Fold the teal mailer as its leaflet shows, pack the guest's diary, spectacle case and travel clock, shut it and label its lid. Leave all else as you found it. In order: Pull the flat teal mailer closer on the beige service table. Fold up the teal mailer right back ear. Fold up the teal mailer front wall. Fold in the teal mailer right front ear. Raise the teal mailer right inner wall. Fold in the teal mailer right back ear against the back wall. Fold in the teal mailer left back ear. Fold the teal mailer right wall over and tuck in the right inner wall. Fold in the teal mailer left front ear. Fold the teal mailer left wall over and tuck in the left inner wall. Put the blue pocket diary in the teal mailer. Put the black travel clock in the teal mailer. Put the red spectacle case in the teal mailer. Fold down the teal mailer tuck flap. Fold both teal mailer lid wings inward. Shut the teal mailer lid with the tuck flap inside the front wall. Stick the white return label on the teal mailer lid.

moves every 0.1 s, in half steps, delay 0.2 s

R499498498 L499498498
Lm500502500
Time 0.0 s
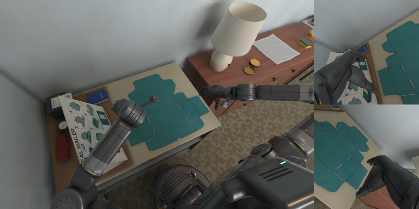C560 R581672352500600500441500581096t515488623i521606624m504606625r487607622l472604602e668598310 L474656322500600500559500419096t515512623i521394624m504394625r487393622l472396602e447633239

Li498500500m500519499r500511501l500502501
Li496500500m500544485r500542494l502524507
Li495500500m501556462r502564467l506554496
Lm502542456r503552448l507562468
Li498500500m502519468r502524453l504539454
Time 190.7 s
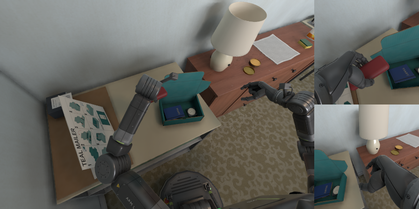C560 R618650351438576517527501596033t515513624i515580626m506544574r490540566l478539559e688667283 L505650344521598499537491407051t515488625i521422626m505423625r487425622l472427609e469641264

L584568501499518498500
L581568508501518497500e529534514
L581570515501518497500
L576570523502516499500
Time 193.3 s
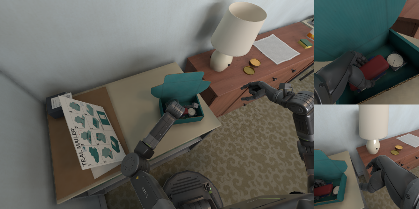C560 R619650351438576517527501596033t515513624i515580626m506544574r490540566l478539559e688667283 L540701350521598494512491401060t516493624i521417626m505418626r487420622l472420609e485668266

hold
hold
L499484498
L499462498e493480509
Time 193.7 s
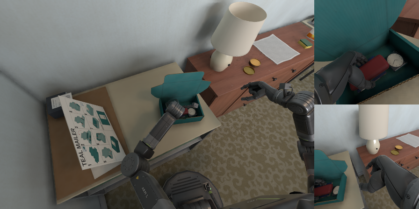C560 R619650351438576517527501596033t515513624i515580626m506544574r490540566l478539559e688667283 L540701350521598494512491401069t515495624i521412626m505411626r487411621l472409609e485668266

L499458498
L499476498
L499492498
hold
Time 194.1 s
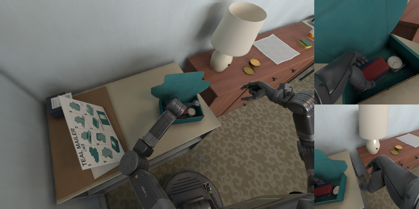C560 R619650351438576517527501596033t515513624i515580626m506544574r490540566l478539559e688667283 L540695350521598494512492401069t515495624i521412626m505411626r487411621l472409609e484665268

hold
Rt500499500i500502500m500500501
Rt500494501i501508501m499501512r500499505l501499501
Rt500485501i503517501m498512533r499502527l502497513
Rt500479499i505518500m498541547r497529551l499509538
Rt501481497i505517497m499554538r497557550l493541547
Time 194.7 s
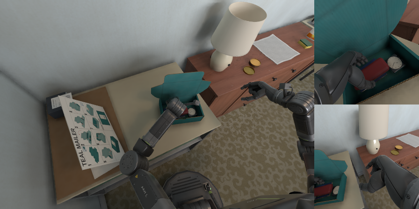C560 R619650351438576517527501596036t515512625i515583626m506543577r490539567l479539560e688667283 L540694350521598494512491401069t515495624i521412626m505411626r487411621l472409609e485664268

Rm500545518r499557529l492565529
Rt500494499m500525502r500537506l494554506
Rm500513499r500520498l499526495
Rl500510495
